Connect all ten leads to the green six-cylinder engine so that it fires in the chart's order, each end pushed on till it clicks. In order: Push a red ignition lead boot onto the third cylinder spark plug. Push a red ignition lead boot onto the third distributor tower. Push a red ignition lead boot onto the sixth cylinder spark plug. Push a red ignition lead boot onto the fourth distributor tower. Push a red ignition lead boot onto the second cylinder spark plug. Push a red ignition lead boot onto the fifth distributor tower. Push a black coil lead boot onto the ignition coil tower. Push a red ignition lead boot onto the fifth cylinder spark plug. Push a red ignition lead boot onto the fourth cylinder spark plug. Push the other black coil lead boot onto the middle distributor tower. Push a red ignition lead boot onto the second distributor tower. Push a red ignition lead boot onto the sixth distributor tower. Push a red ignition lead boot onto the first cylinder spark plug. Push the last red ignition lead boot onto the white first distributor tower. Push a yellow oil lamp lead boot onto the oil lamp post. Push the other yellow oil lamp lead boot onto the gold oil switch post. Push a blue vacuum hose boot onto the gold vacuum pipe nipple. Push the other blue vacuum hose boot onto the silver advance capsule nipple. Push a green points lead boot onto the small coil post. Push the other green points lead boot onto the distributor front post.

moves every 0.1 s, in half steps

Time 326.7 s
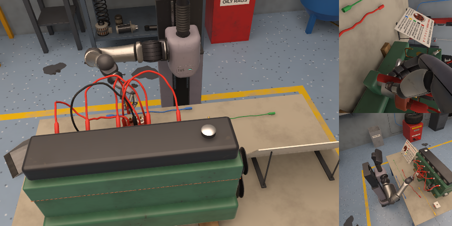C547 R450720472489581442599502484008t511534604i517556606m503553605r492532549e403718558

R523382437493500496500m500498500
R523398418491500498500i500491498m500496500
R524418397491500498500t501516493i500490497m501493498
R523434388491500498500i499489497m501490496
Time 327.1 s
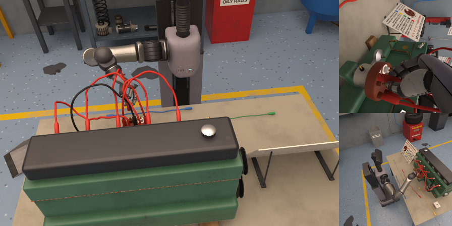C547 R453704459490578439599500484008t512536603i518557607m503555607r492532550e406709544

R519456411
hold
hold
hold
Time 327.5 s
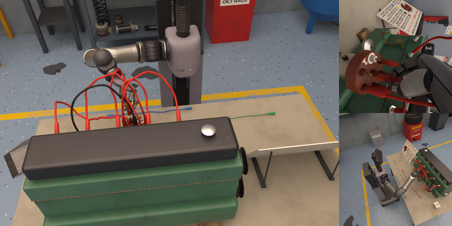C547 R455700450490577437599499484007t512535603i517557606m503554606r492532549e411704536

R501498499
hold
hold
hold
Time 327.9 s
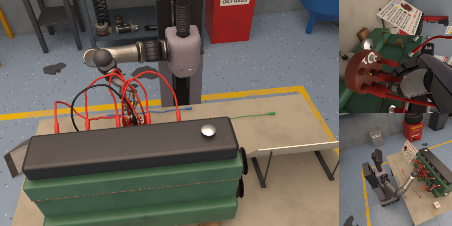C547 R455700450490577437599499484007t512535603i517557606m503554606r492532549e411704536

hold
R500508503498502496500
R497516503497502492500
R497522503498502490500
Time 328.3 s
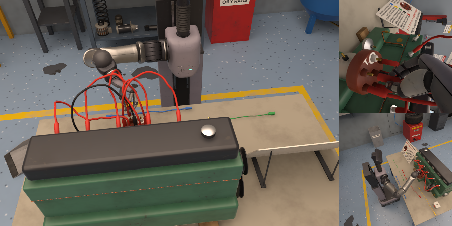C547 R455702450492577436598497483007t512535603i517557606m503554606r492532549e410704537

R499520501498500493500
R501518501
R501518501
R501520501
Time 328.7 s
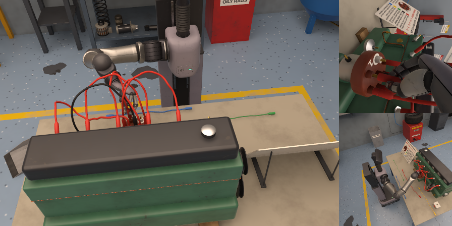C547 R455705450493576436598494483007t512535603i517557606m503554606r492532549e409706539

R500520500
hold
R503512500
hold
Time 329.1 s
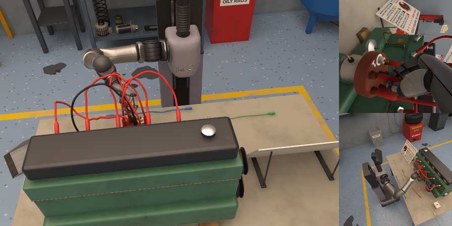C547 R455706450494576435598494483007t511535603i517557606m503554606r492532549e408707540

hold
hold
Rt502501499i503494498m502496498r500502506
Rt503512495i502488496m502491496r500502504
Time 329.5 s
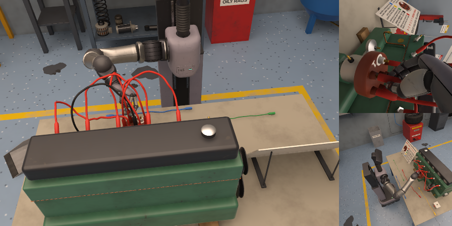C547 R455706450494576435598494483009t512534604i518556606m504554606r492533551e408707540

Rt504523488i500483494m501486493r499502502
Rt505527486i498482494m500484492r499501498
Ri498482494
R500506500r500501498
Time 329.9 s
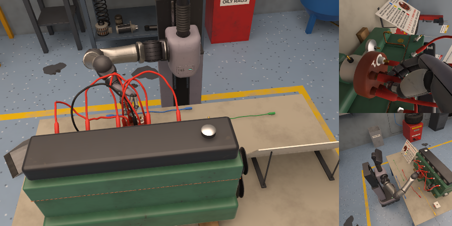C547 R455706450494576435598494483007t512535603i520555606m505553606r491534550e408707540

R500508500r500501498
R500512500
R500518500
R500524497r500501499
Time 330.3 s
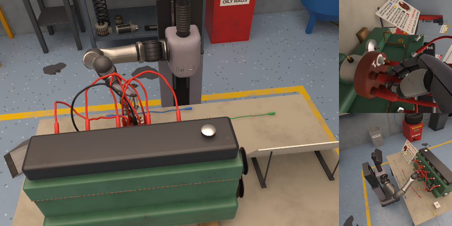C547 R455707450494576435598494483006t512534604i520554606m505553606r491535548e408708540

R500530497
R500534497
R498538496
R498532496
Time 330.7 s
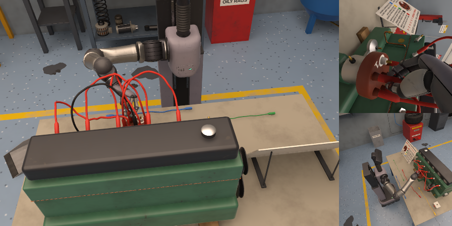C547 R455708450494575434598493483006t510534603i520554606m505553605r491536547e408708541

hold
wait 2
R498522496
R498514496
R498506496
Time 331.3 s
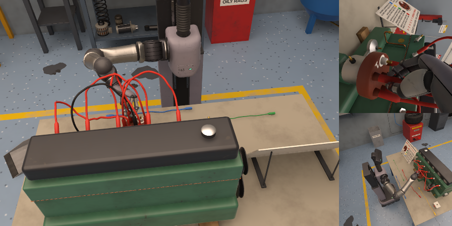C547 R455708450494575434598493483006t510535603i520554606m505553605r491536547e408708541

R500500497
R499494499
R500488500
R500488500
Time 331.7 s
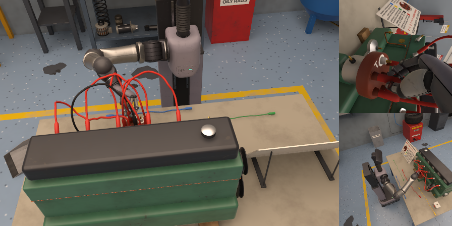C547 R455708450494576436598494483007t512534604i521554606m505553605r491536547e408708540

hold
hold
hold
hold
Rt504524487i497485494m499486493
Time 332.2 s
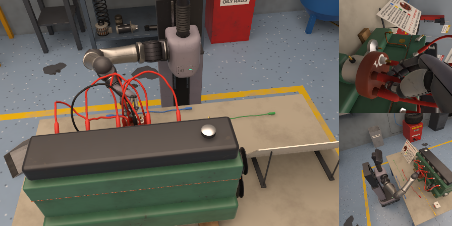C547 R455708450493577436598495483007t512534604i521554606m505553605r491536547e408707540

Rt502510495i498493497m499494497r500499503
Rt500492500i499501499m500503499r500500506
Rt500486501i499504500m500506500r500498508
R500492503t500485501i499504500m501506500r500498507
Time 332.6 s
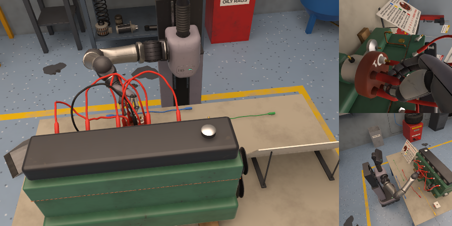C547 R455707450493577436598494483015t512529604i520557605m505556605r491535552e408707540

Rt500490501i499503500m500504500r500499506
Rt500496500r500500504
Rm500500499
Rt500501500i501500500m500499500
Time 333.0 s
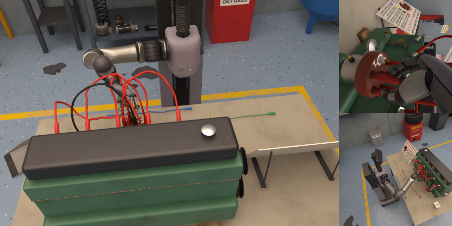C547 R454707450493576436598494483027t512520604i520559605m505560605r491533557e408707540

hold
R503498500
R503498503m500499500r501501500
R505494510
R505490521r500501499
R507482536m500499500
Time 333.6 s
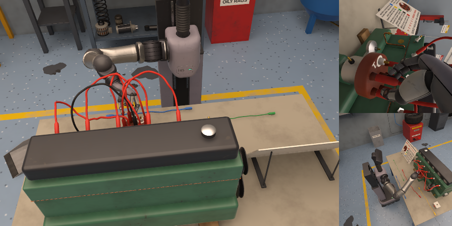C547 R455706452493577436598494483027t512520605i520559605m505560606r492534557e408707540

R508476553503504497500
R506476571505508491500
R504480582511516485500r500500499
R498486588516524479500
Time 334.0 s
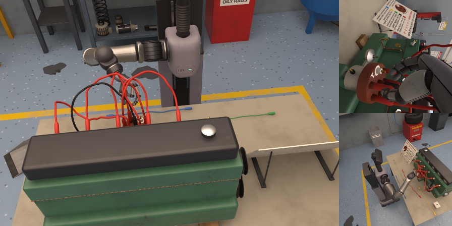C547 R456703462494579438597490478026t512520605i520559605m505559606r492534556e406709545

R494490592520530475500
R494494578519528476500
R497498551513520482500
hold
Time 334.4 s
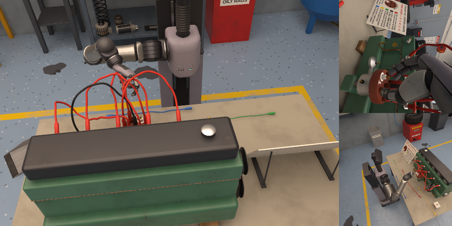C547 R455702474495584446591482464026t512520605i520559605m505559605r492534555e404713552

hold
R503500503
hold
hold
Rt504512500i497507500m498494501r500498503
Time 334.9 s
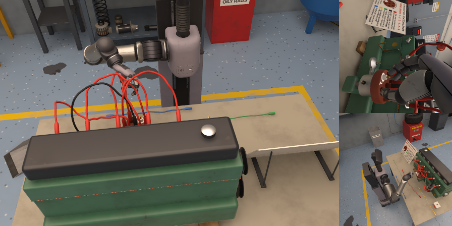C547 R455702474496585447591481463026t513520605i520559605m505559606r492534555e404714553

Rm498488495r499501507
Rm499488495
Rm500488494r499502507
Rt501502500i500501500m501489493r499503507
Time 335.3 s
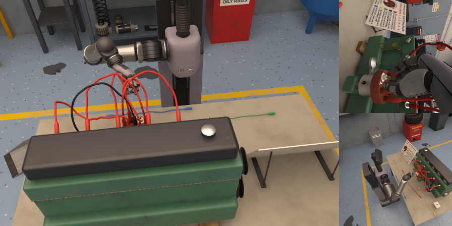C547 R455702474496585447591481463012t516531605i517566605m504546601r491535563e404714553

Rm501490493r500503507
Rm500490492r500504507
Rm500491492r500504507
Rm499492491r500505507
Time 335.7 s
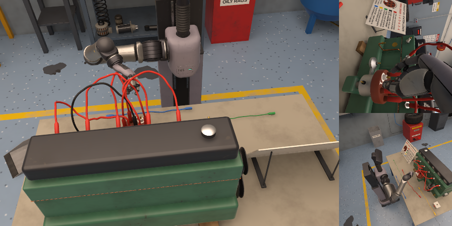C547 R455702474496585447591481463004t517532605i518567605m504531590r490540573e404714553

Rm501492491r500505506
Rm501494492r500506506
Rm501497493r500506506
Rr500506505
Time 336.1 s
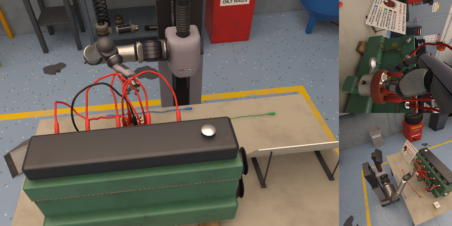C547 R455702474496585447591481463001t517532605i518567605m505525581r490547581e404714553

Rm500499495r500504505
Rm500500495r500503504
Rr500502504 B500505500
Rm500500496r500502503 B500515500
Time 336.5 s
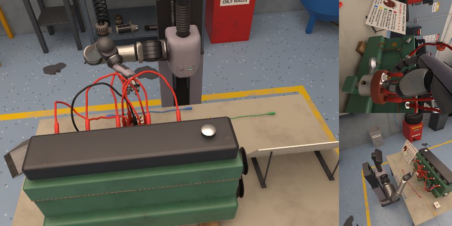C547 R455702475496585447591481463001t517532605i518567605m505525576r490550586e404714553

Rm500500496r500502503 B500527500
R510496501m500500496r500502503 B500538499
Rm500501496r500502503 B501548499
Rm500501496r500502503 B501556499
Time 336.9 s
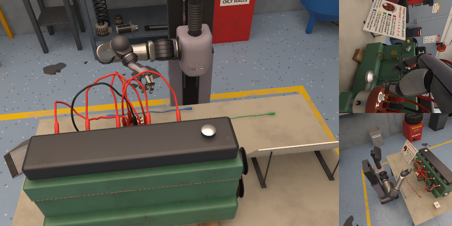C547 R472702476496585447591481463001t517532605i518567605m505526571r490553590e418714555

Rm500501496r500502503 B501562499
Rm500501496r500502503 B500567499
Rm500501496r499502503 B500570499
Rm500502497r499502503 B500571499
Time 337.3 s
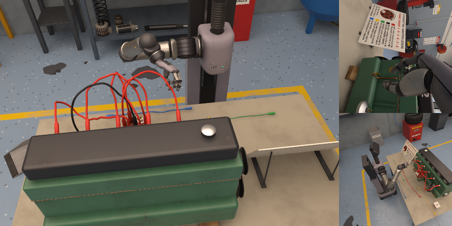C547 R499702479496585447591481462002t517532605i518567605m505528566r490556594e445714557

Rm500502497r500502503 B501570499
Rr500502503 B501568499
Rm500500499r500503503 B501563499
Rr500503503 B500557499
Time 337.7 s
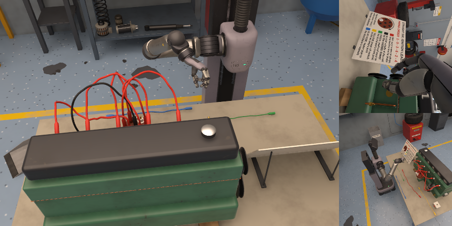C547 R526702481495585447591481462003t517532605i518567605m505529564r490559598e473714560

Rr500503502 B500548499
Rr500504502 B500539499
Rr500504502 B501528500
Rr500503502 B501517500
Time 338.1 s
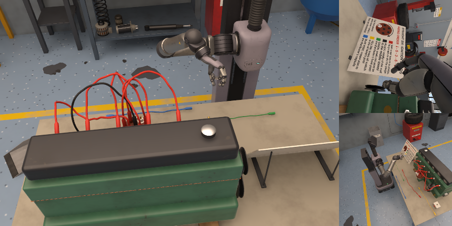C547 R541702483495585447590481462003t517532605i518567605m505529564r490563600e490714562

Rr500503502
hold
hold
hold
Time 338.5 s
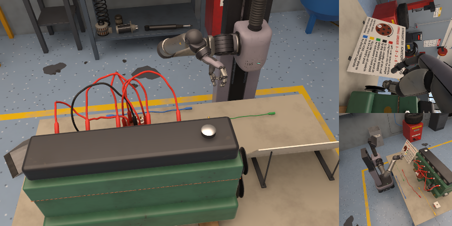C547 R541702483495585447590481462002t517533605i518567605m505529564r490566602e491714562

hold
R500524500507512493500
R493552499513522485500
R490576499519532479500
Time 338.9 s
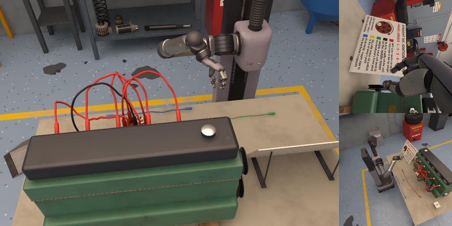C547 R541707483496587451587479455002t517533605i518567605m505529564r490566602e491715563

R487584499520536478500
R487586499523538478500
R487586499523538478500
R489586501522538479500
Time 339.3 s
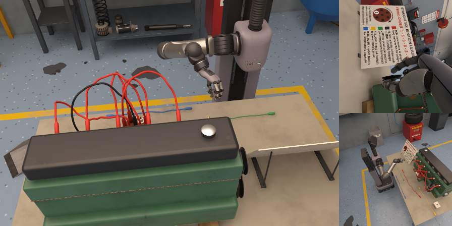C547 R538720483498592462573476436002t517533605i518567605m505529564r490566602e490720569

R489586501523538481500
R489586501523540483500
R487586499523540483500
R489588498523540483500
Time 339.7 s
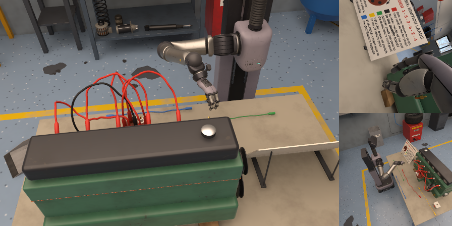C547 R536734483500596474556478420002t517533605i518567605m505529564r490566602e490723573

R487588499523540486500
R487586499525542488500
R487586499524542489500
R489586498525542490500
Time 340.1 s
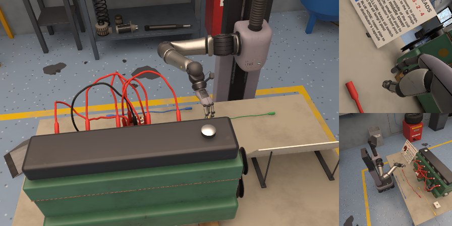C547 R534747483503599486535486407002t517533605i518567605m505529564r490566602e490724575

R489588498525542490500
R487588499525542493500
R489584501524540492500
R492562500518530495500
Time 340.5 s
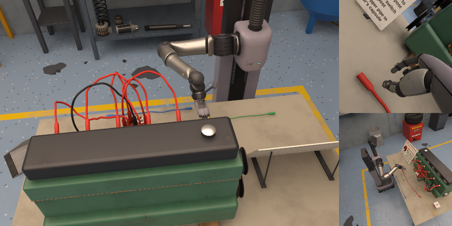C547 R533759484506600497516496401002t517533605i518567605m505529564r490566602e490723573

hold
hold
hold
hold
hold
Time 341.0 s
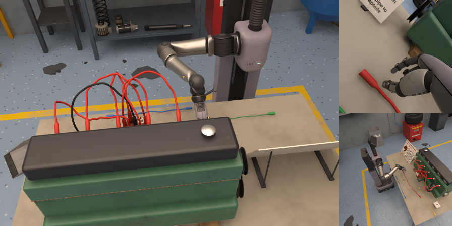C547 R532764484507600501508501400002t517533605i518567605m505529564r490566602e490723572

R512514508499504501500
R519530515499510501500
R524540519499512501500
R522540517499512501500
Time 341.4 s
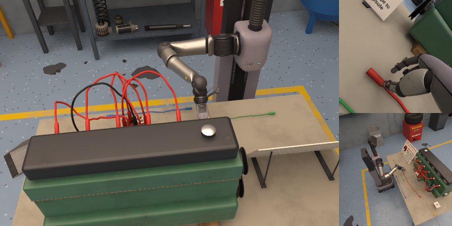C547 R534768486506600500504500400002t517533605i518567605m505529564r490566602e490723573

R516534512
R510528507
R504524504
R501520501
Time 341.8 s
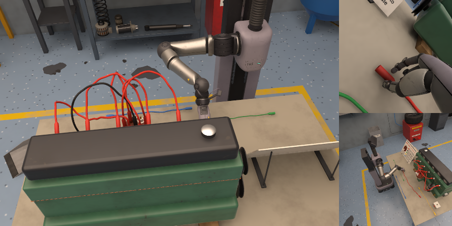C547 R536772487506600500501500400002t517533605i518567605m505529564r490566602e490723573

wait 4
R500500500
R501498499t500501500
hold
Rt501502499
